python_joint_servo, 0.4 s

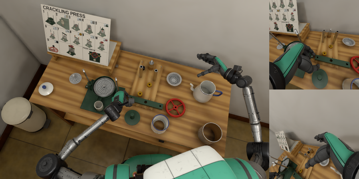R joints 31 46 -11 97 84 -50 42, 589 -217 324, 16 89 -43, 98 -18 1, 96, tips 15 -12 123, 21 106 124, 4 106 125, -13 107 122, -28 104 102. L joints 40 66 -52 125 41 -55 85, 470 156 173, 7 -48 -87, -97 -25 6, 23, tips 15 -20 124, 15 -73 125, 6 -44 74, -10 -40 66, -21 -39 59. Torso joints 310. Base. Camera 92 147 1202, 39 -2 -92, -5 -100 0
right.servo_j([0.534, 0.801, -0.187, 1.686, 1.469, -0.878, 0.725])
right.gripper.move(0.096)
right.move_thumb(0.015, -0.012, 0.123)
right.move_index(0.021, 0.106, 0.124)
right.move_middle(0.004, 0.106, 0.125)
right.move_ring(-0.013, 0.107, 0.122)
right.move_little(-0.028, 0.104, 0.102)
left.servo_j([0.706, 1.145, -0.915, 2.178, 0.713, -0.967, 1.486])
left.gripper.move(0.023)
left.move_thumb(0.015, -0.020, 0.124)
left.move_index(0.015, -0.073, 0.125)
left.move_middle(0.006, -0.044, 0.074)
left.move_ring(-0.010, -0.040, 0.066)
left.move_little(-0.021, -0.039, 0.059)
torso.move(0.310)
base.move(0.000, 0.000, 0.000)

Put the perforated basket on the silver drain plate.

right.servo_j([0.534, 0.801, -0.186, 1.687, 1.469, -0.878, 0.725])
left.servo_j([0.683, 0.962, -0.998, 2.215, 0.618, -0.919, 1.518])
left.move_thumb(0.016, -0.020, 0.124)
left.move_middle(0.006, -0.044, 0.073)
left.move_little(-0.021, -0.039, 0.060)
